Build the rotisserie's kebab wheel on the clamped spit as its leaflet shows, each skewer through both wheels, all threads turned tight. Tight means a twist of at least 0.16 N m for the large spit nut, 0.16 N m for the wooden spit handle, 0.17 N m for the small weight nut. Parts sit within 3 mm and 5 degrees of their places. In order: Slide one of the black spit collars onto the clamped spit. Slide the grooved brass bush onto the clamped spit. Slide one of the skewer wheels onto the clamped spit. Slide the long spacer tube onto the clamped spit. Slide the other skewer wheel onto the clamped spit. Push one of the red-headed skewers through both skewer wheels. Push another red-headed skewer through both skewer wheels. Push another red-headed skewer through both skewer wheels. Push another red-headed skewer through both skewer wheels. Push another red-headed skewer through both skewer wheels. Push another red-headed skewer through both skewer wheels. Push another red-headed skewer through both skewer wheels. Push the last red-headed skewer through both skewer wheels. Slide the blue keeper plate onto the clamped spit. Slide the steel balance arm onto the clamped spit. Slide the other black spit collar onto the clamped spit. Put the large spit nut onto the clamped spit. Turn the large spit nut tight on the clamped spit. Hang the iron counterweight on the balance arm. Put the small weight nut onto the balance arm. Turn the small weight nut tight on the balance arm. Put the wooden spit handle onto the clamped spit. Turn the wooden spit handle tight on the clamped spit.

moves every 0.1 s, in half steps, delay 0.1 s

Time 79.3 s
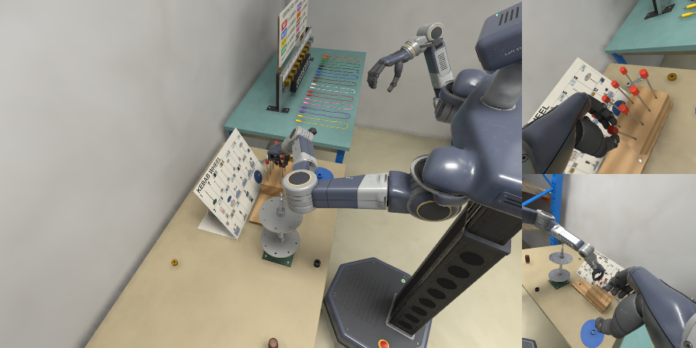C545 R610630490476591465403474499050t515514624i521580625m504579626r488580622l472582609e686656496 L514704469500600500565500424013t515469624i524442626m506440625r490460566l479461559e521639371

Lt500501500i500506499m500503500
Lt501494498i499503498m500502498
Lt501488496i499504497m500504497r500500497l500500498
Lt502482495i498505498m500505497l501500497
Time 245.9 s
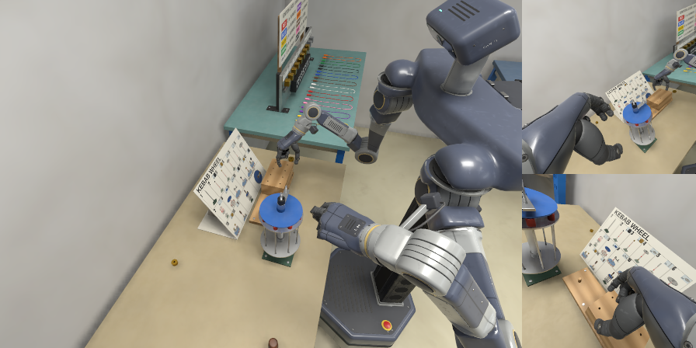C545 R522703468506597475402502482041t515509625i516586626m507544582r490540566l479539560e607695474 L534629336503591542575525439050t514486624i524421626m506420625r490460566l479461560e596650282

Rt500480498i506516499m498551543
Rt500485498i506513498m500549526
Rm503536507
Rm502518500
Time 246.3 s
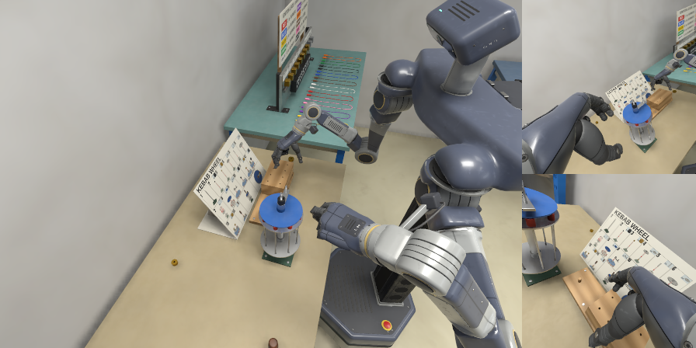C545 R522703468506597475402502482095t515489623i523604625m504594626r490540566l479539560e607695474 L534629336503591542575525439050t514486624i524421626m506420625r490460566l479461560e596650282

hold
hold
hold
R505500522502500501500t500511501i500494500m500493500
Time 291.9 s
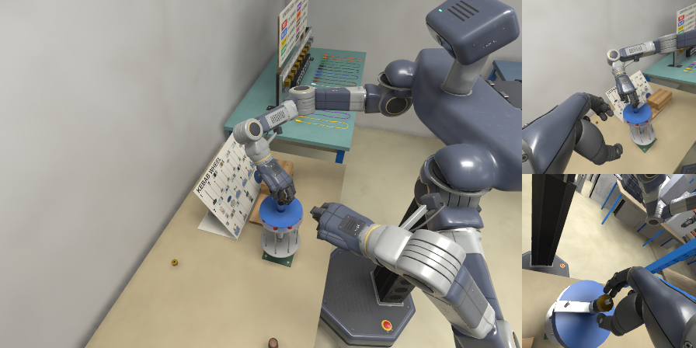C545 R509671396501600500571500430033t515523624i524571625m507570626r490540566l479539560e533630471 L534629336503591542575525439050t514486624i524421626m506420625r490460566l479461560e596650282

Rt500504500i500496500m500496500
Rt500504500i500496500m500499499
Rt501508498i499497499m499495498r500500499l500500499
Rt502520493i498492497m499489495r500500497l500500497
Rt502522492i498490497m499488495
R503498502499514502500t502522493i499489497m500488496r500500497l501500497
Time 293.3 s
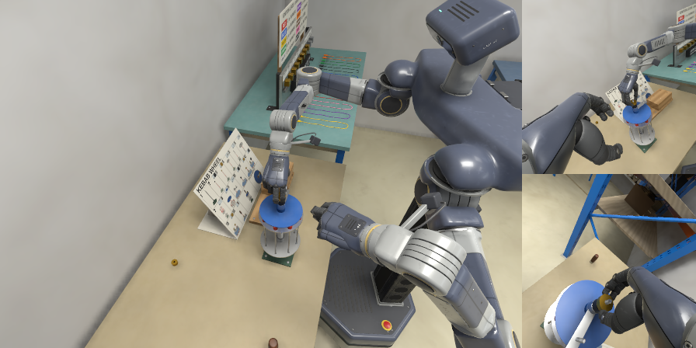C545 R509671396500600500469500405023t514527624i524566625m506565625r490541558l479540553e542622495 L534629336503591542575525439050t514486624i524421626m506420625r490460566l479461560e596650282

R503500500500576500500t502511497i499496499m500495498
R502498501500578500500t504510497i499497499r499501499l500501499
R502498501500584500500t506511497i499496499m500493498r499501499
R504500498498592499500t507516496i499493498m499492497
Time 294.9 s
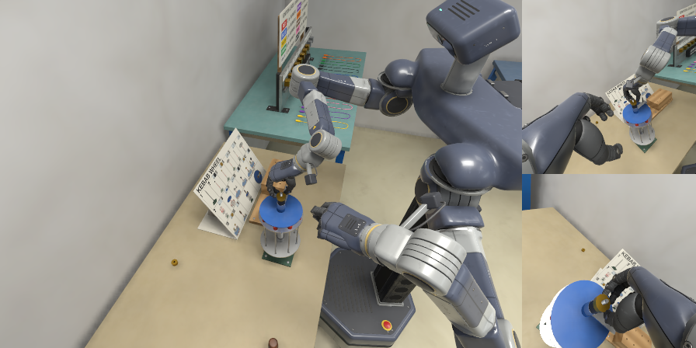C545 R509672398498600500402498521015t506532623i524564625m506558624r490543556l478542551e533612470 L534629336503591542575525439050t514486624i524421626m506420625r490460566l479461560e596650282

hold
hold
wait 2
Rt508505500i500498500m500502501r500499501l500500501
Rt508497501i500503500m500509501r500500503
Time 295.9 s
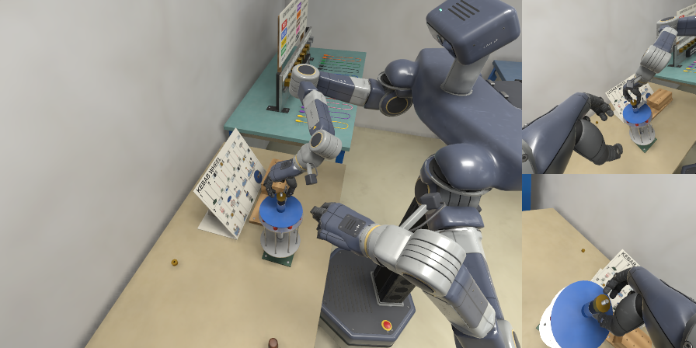C545 R508672398498600500402498520036t514521624i524572625m506572625r490541563l479539557e533612471 L534629336503591542575525439050t514486624i524421626m506420625r490460566l479461560e596650282

Rt501499500l500500502
Rt499501500r500500502
R504498498500474497500
R503498490500436497500r500499501e512504556
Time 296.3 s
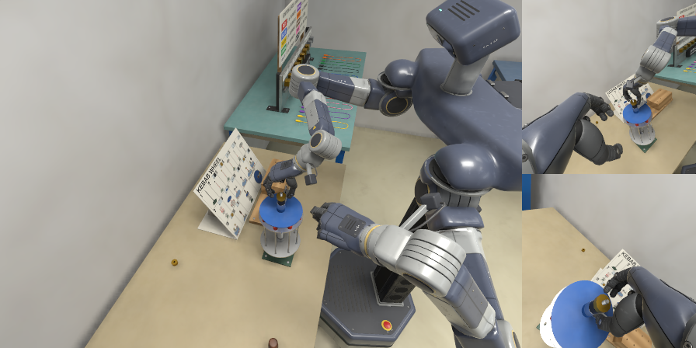C545 R509672398499600500402499518039t516519624i524573625m506573625r490541565l478539559e533612470 L534629336503591542575525439050t514486624i524421626m506420625r490460566l479461560e596650282

R502498491498416499500e521502573
R504498498498412499500r500499501e526508580
R503498502497414500500
R503498502499414502500
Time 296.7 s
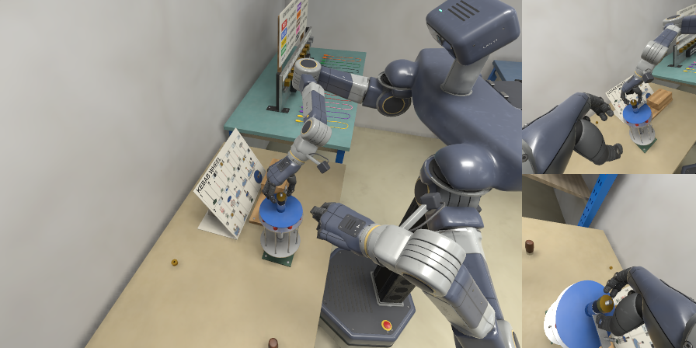C545 R509672396501600500409501458039t515520625i524573625m506573625r490540566l478539559e537613484 L534629336503591542575525439050t514486624i524421626m506420625r490460566l479461560e596650282

R502498501499418502500e522508543
R500498500497424500500
R500496503497434500500
R502498501497462500500
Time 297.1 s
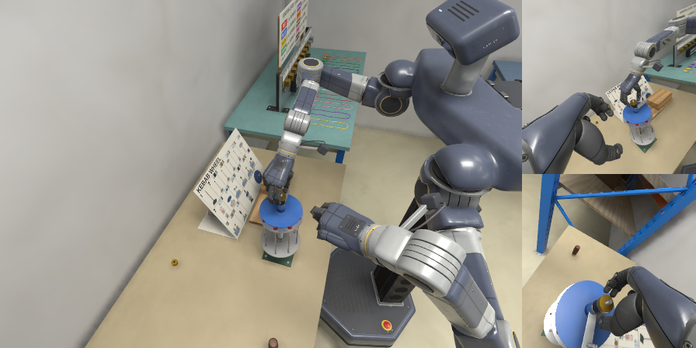C545 R509672396500600500449500414039t515520625i524573625m506573625r490540566l478539559e542617494 L534629336503591542575525439050t514486624i524421626m506420625r490460566l479461560e596650282

hold
R503498502
R503498502
hold
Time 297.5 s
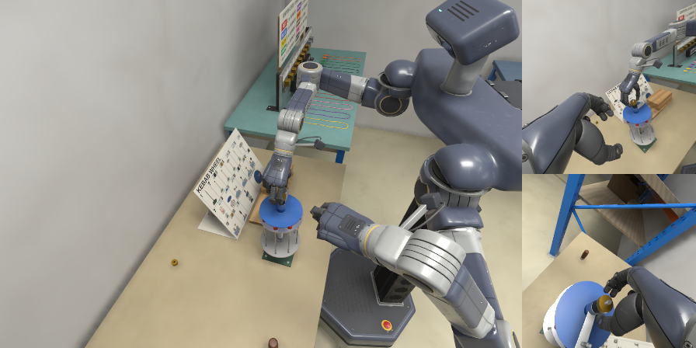C545 R509671396500600499458499409039t515520625i524573625m506573625r490540566l478539559e542620495 L534629336503591542575525439050t514486624i524421626m506420625r490460566l479461560e596650282

Rt500502500i500499500m500499500
Rt500505500i500495500m500495500
Rt500505500
R504498501t500505500i500495500m500495500
Rt499505500i500495500m500495500
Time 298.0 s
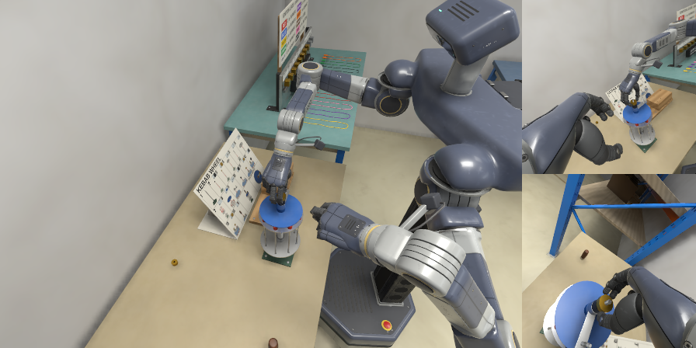C545 R509671396500600499458499409030t515524625i524569625m506569625r490540566l478539559e542620495 L534629336503591542575525439050t514486624i524421626m506420625r490460566l479461560e596650282

R504498501500522500500t500502500i500499500m501500500e500472497
R502500501501550498500t501514496i499495498m500495497r500500499l501500499
R503500502503566500500t503529490i498488496m500488495r500500497l501500497
R503500500502570501500t505536485i498483494m499484493
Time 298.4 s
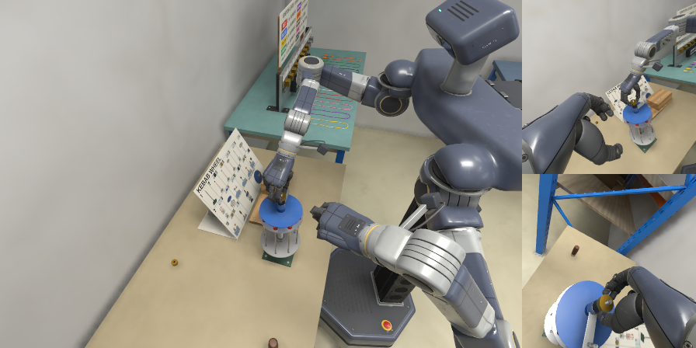C545 R509672396501600500437500422025t514527624i524567625m506566624r490540565l479539559e542615494 L534629336503591542575525439050t514486624i524421626m506420625r490460566l479461560e596650282

R500498500499572502500t507535485i497482494m499483493r500500497l501500497
R499498502499574502500t510534485i497484495r500500497l501501497e478482447
R499498502500574500500t512532486i497486495m499484493
R500498500500572500500t514529489i498487496m500487495r500500497l500500498e478486431
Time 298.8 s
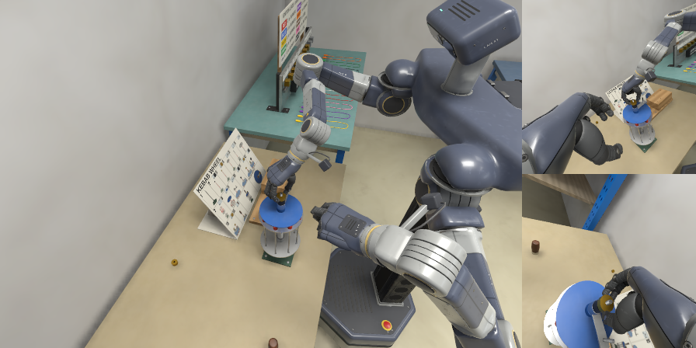C545 R509672396500600500406500466021t508529623i524565625m505564624r490540561l479540555e538609486 L534629336503591542575525439050t514486624i524421626m506420625r490460566l479461560e596650282

R502496497500550500500t515525491i498489497m500492497r500501497l500500498
R502496497500522500500t516522493i498490497m500494498l500500498
Rt516518494i498492497m500497499r500501498l500501498
Rt516515496i498493498m501500500
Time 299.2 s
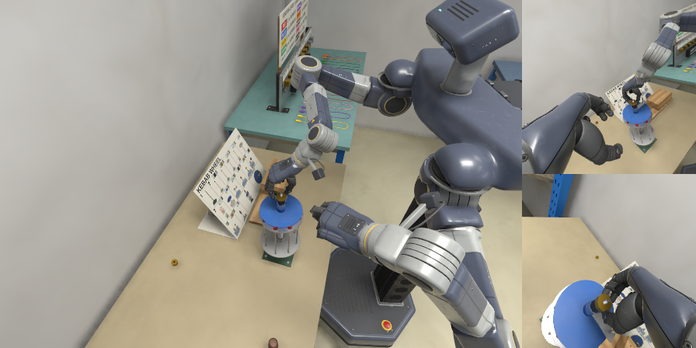C545 R509672397499600500400499495019t508530623i524566625m505561623r490541558l479540552e535607476 L534629336503591542575525439050t514486624i524421626m506420625r490460566l479461560e596650282

R501500498500500500500t515513497i498492498m500501501r500501498l500501499
Rl500501499
Ri498492498m500499499r499501499
Rt512513496r499502499
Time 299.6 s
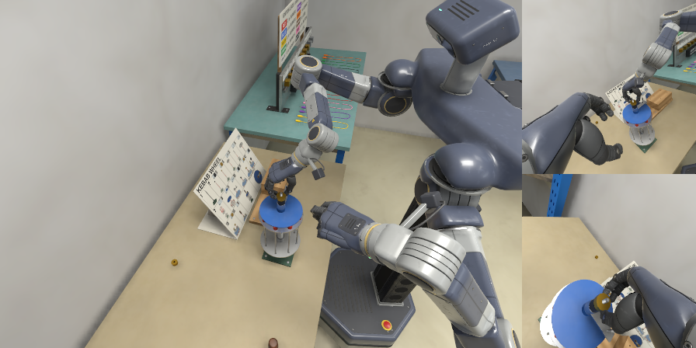C545 R509672398499600501400499495021t511529624i524566625m506562624r490542556l478541551e535607477 L534629336503591542575525439050t514486624i524421626m506420625r490460566l479461560e596650282

hold
Rt506507499i500496499r500501500
Rt500500501i501500500m500501501r501499500
Rt500499500i500502500m500503501
Rt501498500i500503500m500504501r500499500
Rt502497499i500504500m500505500
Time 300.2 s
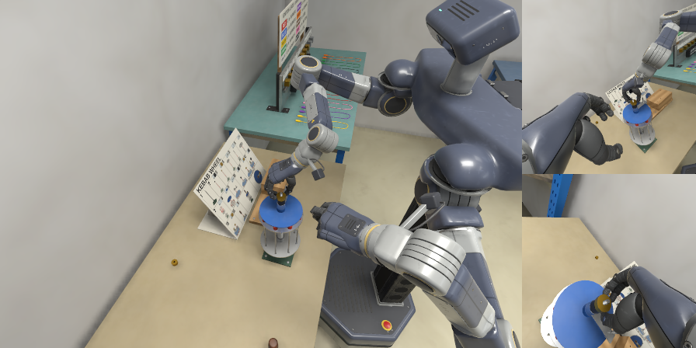C545 R508672397499600500400499495024t509526624i523567625m506563623r491542556l478541551e535607476 L534629336503591542575525439050t514486624i524421626m506420625r490460566l479461560e596650282

Rt504495500i500506500m500507501r500499502l500499501
Rt505495500i500503500m500507501r500499504l500499503
Ri500502500m500506501l501497504
Rt502499501r500499506l501499506
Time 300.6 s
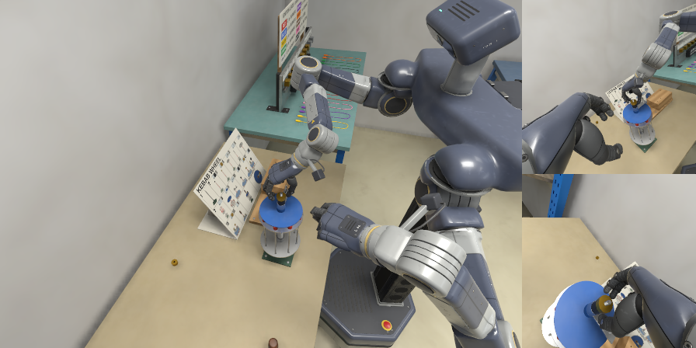C545 R508672396499600500400499495037t513520624i523573625m506571624r490541559l478540553e535608476 L534629336503591542575525439050t514486624i524421626m506420625r490460566l479461560e596650282

Rm500502501l500500504
R504498501498478499500r500500504l500500502
R505498497498440499500r500500502l500500502e516508557
R502496497500416500500r500500502
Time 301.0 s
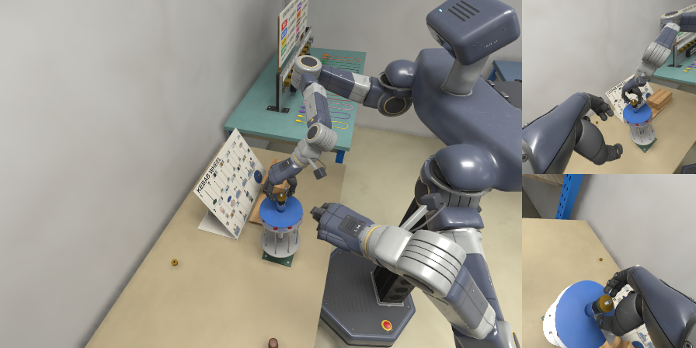C545 R509672396500600500402500482038t514520625i523573625m506573625r490540564l478539557e536608478 L534629336503591542575525439050t514486624i524421626m506420625r490460566l479461560e596650282

R502496501500414500500e526512564
R502498504498418499500l500500501e524508553
R502498501497422500500
R500498500497426500500
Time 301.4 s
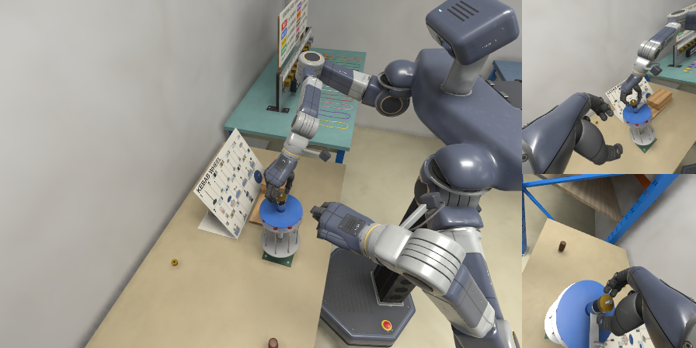C545 R509671396501600500432501427038t514520625i523573625m506573625r490540566l478539559e541610491 L534629336503591542575525439050t514486624i524421626m506420625r490460566l479461560e596650282

R499498502497446500500
R500498503499474502500e500516503
hold
hold
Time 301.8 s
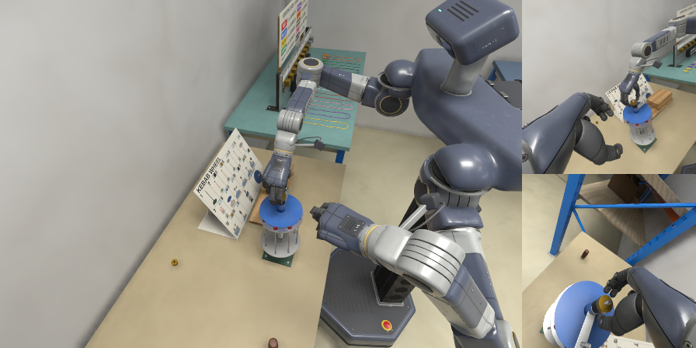C545 R509671396500600499459500409038t514520625i523573625m506573625r490540566l478539559e542616495 L534629336503591542575525439050t514486624i524421626m506420625r490460566l479461560e596650282

hold
hold
hold
R503498505
hold
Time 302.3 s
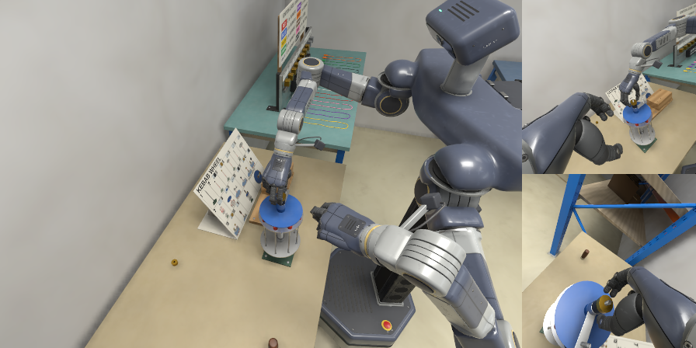C545 R509671396500600500458500409038t514520625i523573625m506573625r490540566l478539559e542616495 L534629336503591542575525439050t514486624i524421626m506420625r490460566l479461560e596650282

hold
hold
R504500501t501506500i500496501m500495500
Ri500491501
R504500501t500506500i500495500m500495500
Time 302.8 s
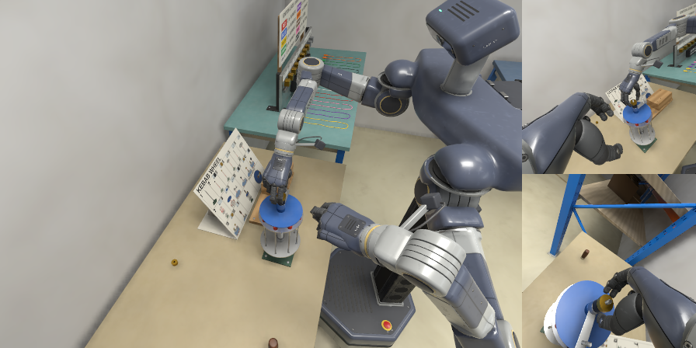C545 R509671396500600500458500409033t515523625i523571626m506571625r490540566l478539559e542616495 L534629336503591542575525439050t514486624i524421626m506420625r490460566l479461560e596650282

R504498501500506500500t500505500i500495500m500495500
R504498501500530500500t501508498i500494498m500497499
R503500500500556500500t503523493i499487496m500491496r500500498l501500498
R503500500500568500500t505534486i497482494m499485493r500500497e492450471
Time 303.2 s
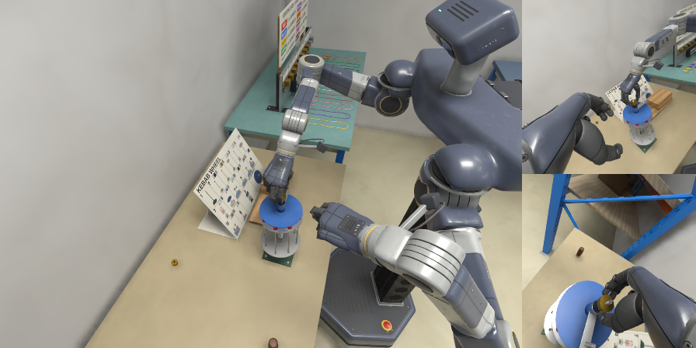C545 R509671396500600500445500417026t514526625i524566626m506567625r490540566l478539559e542614495 L534629336503591542575525439050t514486624i524421626m506420625r490460566l479461560e596650282

R502498501500572500500t505530488i497485495m499486494l501501497
R499498502500572500500t506529489i497485495m500485494r500500497
R496498502500574500500t509528490r500500497l501500498e479480443
R498498503500574500500t511526491i498488496m500486495l500500498
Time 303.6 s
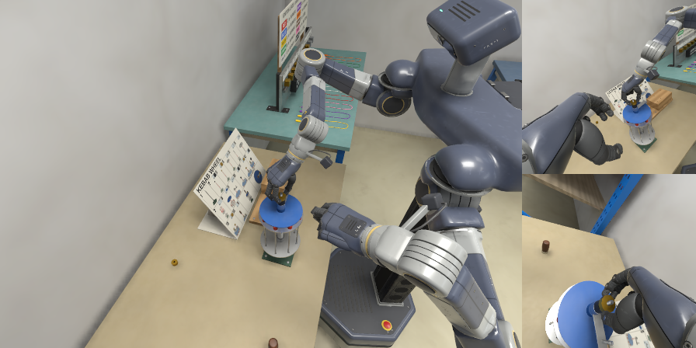C545 R510672395500600500410500456022t508528624i524564625m506567625r491540562l479540556e539606487 L534629336503591542575526439050t514486624i524421626m506420625r490460566l479461560e596650282

R499498504499568502500t514523493i498490497m499489496r499500497l500500498
R499496504499544502500t515520494i498492498m499491497l500500498e490492458
Rt517517495i497493498m499492497r500501497l500501498
Rt514514496i497493498m499495498l500501498
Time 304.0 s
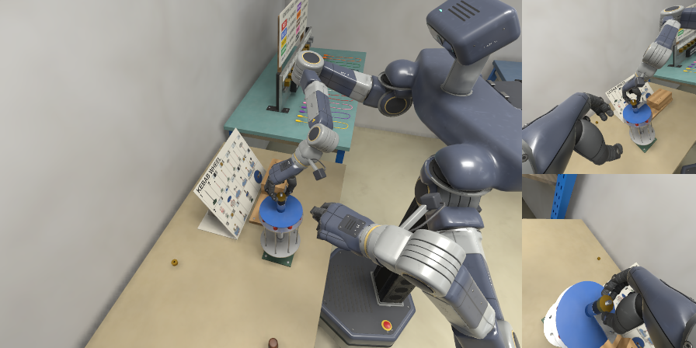C545 R509671396499600499400499494022t509527624i525564625m506565624r490540559l479540554e536603476 L534629336503591542575525439050t514486624i524421626m506420625r490460566l479461560e596650282

Rt512512497i497493498m500497499r500501498l500501498
R502500501500500500500t509513497r499501499
Rl500501499
Rt504513497r500502499
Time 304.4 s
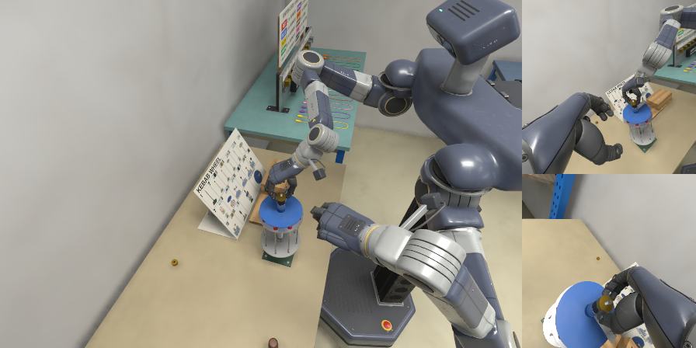C545 R509671396499600499400499494024t517526624i524565626m506565624r490541557l478541551e536603476 L534629336503591542575525439050t514486624i524421626m506420625r490460566l479461560e596650282

hold
R502500501500500500500
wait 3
Rt503513497i499493498m500498499
Rt501506499i499497499m500499500
Rt500499500i500501500m500501500
Rt500498500i500502500m500501500
Rt501497500i500503500m500503500
R503498502t501497500i500504500m500504500
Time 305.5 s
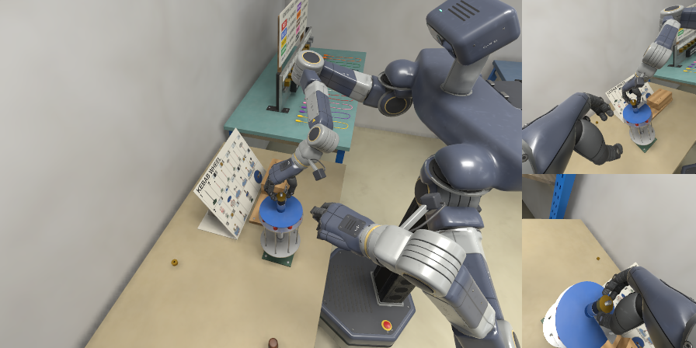C545 R509671396499600499400499494028t516523624i524567626m506566625r490543556l478542551e536603476 L534629336503591542575525439050t514486624i524421626m506420625r490460566l479461560e596650282

Rt500495500i500506500m500506500r500499502l500499502
Rt499498500r500499504l501498503
Rm500503501r500497505l501498506
Rr500499506l500500504
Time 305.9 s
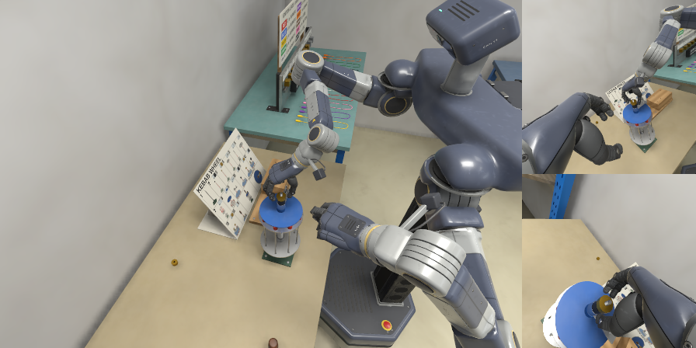C545 R509671396499600499400499494038t516520624i524573626m506572625r490542559l479540553e536603476 L534629336503591542575525439050t514486624i524421626m506420625r490460566l479461560e596650282

Rt499500500l500500503
R502500504501476498500r500500504l500500502
R502500504501438498500e517510562
R502500504498418499500l500500501
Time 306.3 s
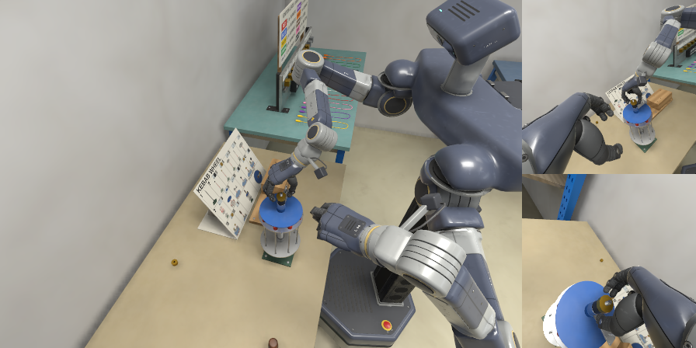C545 R509671396500600500402500480038t515520624i524573626m506573626r490540565l478540558e536603478 L534629336503591542575525439050t514486624i524421626m506420625r490460566l479461560e596650282

R502498504498416499500l500500501e526510567
R503498502500420500500e521508547
R502496501499426502500
R500498500497428500500l501499501
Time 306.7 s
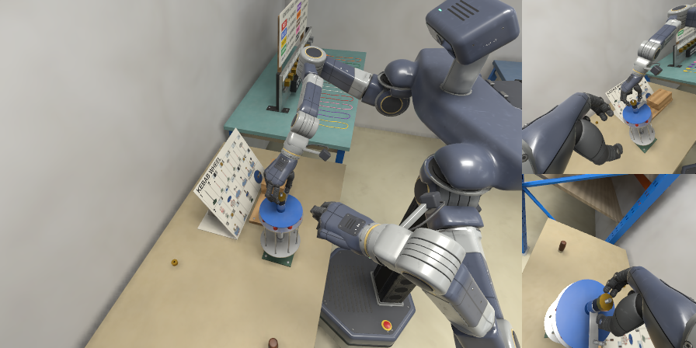C545 R509671396500600500437501423039t515520624i524573626m506573626r490540565l478540559e542608493 L534629336503591542575525439050t514486624i524421626m506420625r490460566l479461560e596650282

R500498503497446500500e502542514
R502498504499474502500
R503498502
hold
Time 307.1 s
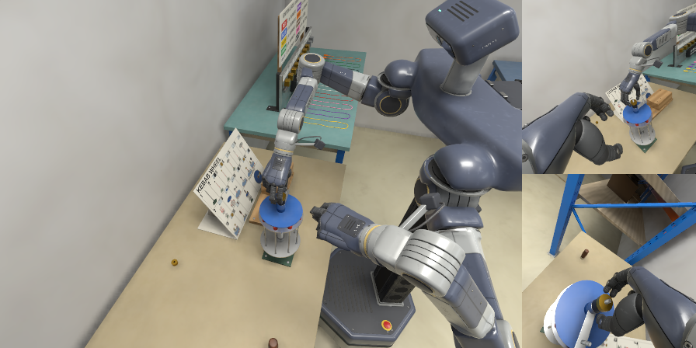C545 R509671396500600499458500409039t515520624i524573626m506573626r490540566l479539560e542613495 L534629336503591542575525439050t514486624i524421626m506420625r490460566l479461560e596650282

hold
hold
hold
R502500501
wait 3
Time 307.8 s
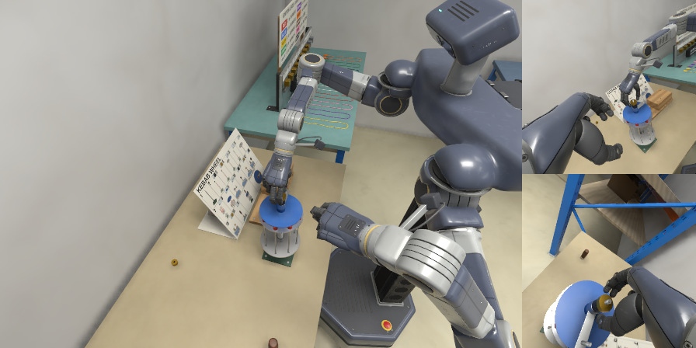C545 R509671396500600500458500409039t515520624i524573626m506573626r490540566l479539560e542613495 L534629336503591542575525439050t514486624i524421626m506420625r490460566l479461560e596650282

R504500501t500505500i500494500m500495500
R507500501
Rt500505500i500494500m500494500
R503498502500504500500t500504500i500495500m500495500
R502498501500530500500t500504500m500499500
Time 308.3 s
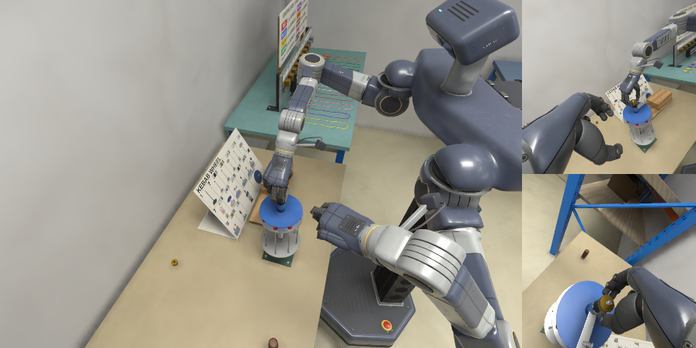C545 R509671396500600500457500410028t515525624i524567626m506568626r490540566l479539560e542613495 L534629336503591542575525439050t514486624i524421626m506420625r490460566l479461560e596650282

R503500500500556500500t500500499i500498499m500498499
R504500501500568500500t501514496i498492498m500492497r500500499l500500499e495444468
R502498501500572500500t503527491i498487495m500486494r500500497l500500497
R499498502500572500500t503527491i498486496m499485494e485472452
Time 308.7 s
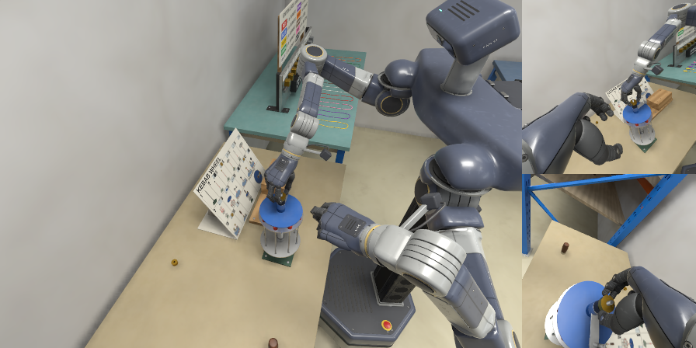C545 R510672396500600500425500434025t514527624i524565625m506568626r490540565l479539559e542604491 L534629336503591542575525439050t514486624i524421626m506420625r490460566l479461560e596650282

R498498503499572502500t506529490i498486496m499483493r500500497l501500497
R500498503499572502500t509532488i497487496m499483493r500500497l501501497e481484434
R500498503500568500500t511531488
R500498503500544500500t514526491i497490496m499487494r500500497l500500498
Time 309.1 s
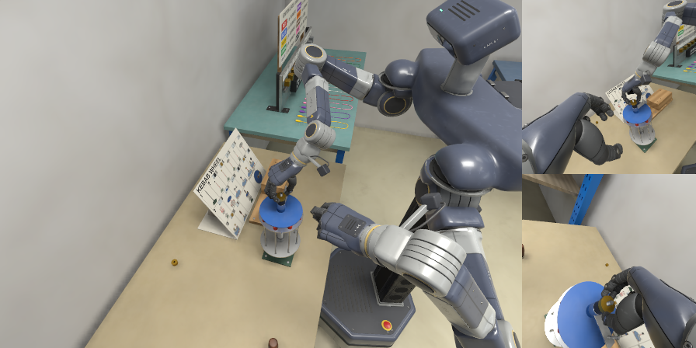C545 R509672395499600499402499481022t507528623i525562625m507567625r491540561l479540555e538599479 L534629336503591542575525439050t514486624i524421626m506420625r490460566l479461560e596650282

Rt516521494i497492497m499489496r500500497l500500498
Rt516516496i498493498m499493498l500500498
Rt515513497i498493498m499495499r499501498l500501498
R502498497t510510498i498495498m500497499
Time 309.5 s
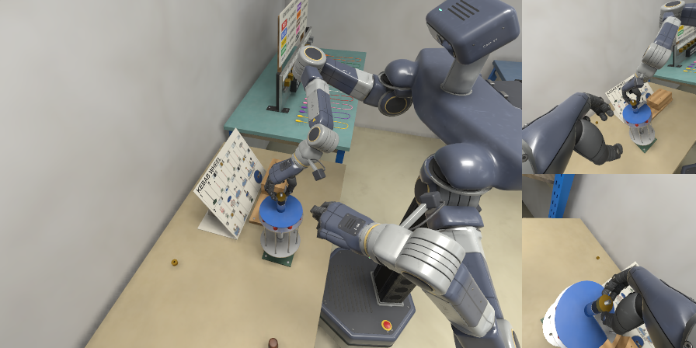C545 R509671396499600500400499494022t510527624i525565625m506564625r491540558l479540553e537599474 L534629336503591542575525439050t514486624i524421626m506420625r490460566l479461560e596650282

R501498498t503504499i499498499m500499499r500500501l500500501
R502498501t499500500i500501500m501501500
R503496500497500500500t499499500i500502500m500503500
R504492501t499498500i500503500m500504500
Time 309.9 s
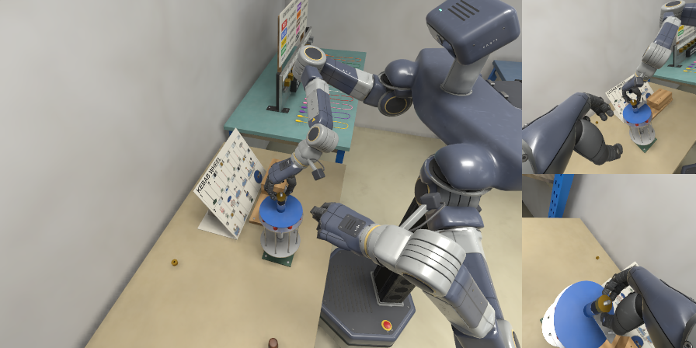C545 R508671397499600500400499495026t509525624i524567625m506564624r490540559l479540553e537599475 L534629336503591542575525439050t514486624i524421626m506420625r490460566l479461560e596650282

R503478502t500497500i500504500m500505500
R502462507t504489500i500511500m500512501r500500502l500499502
R494452526497498500500t505485500i500515500m500516501l501498503e511504537
R487450548494498501500t505488500r499501504e522506566
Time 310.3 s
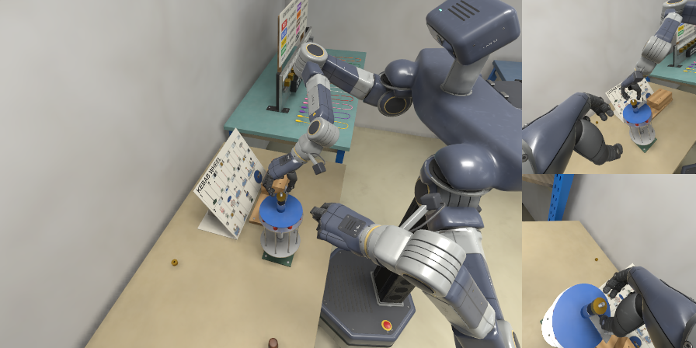C545 R508665397499600499400499494042t510518624i524575625m506574625r491540560l479539554e538597476 L534629336503591542575525439050t514486624i524421626m506420625r490460566l479461560e596650282

R477468574491498498500m500507500r500500504l500500502e535504587
R471486587488496498500r500500504l500500502e547510599
R472494583488496498500t501500500i499501500r500500502e547518589
R479496568491498498500r500500502l500500502e540520568
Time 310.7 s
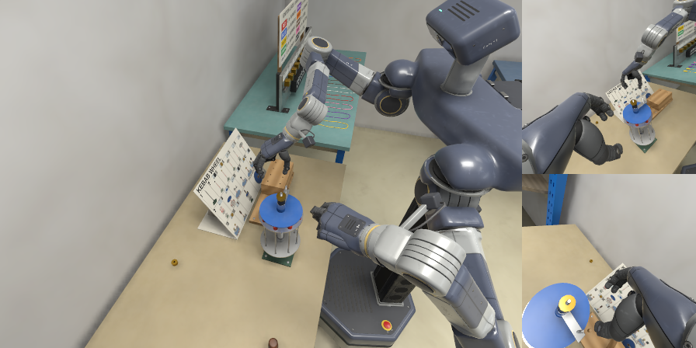C545 R503660413499600492400499492060t514509624i524584625m506584625r490540564l479538557e545599494 L534629336503591542575525439050t514486624i524421626m506420625r490460566l479461560e596650282

R485496547494498501500e531514545
R491498531497498500500e522508530
R496500517l500501501
hold
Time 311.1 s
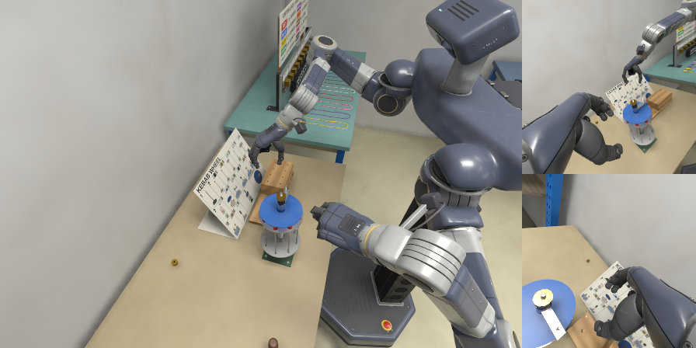C545 R499659423500599488400499491060t515509624i523584625m506584625r490540566l478539559e553602506 L534629336503591542575525439050t514486624i524421626m506420625r490460566l479461560e596650282

hold
hold
Re496512499
Re493532505
Re491546505
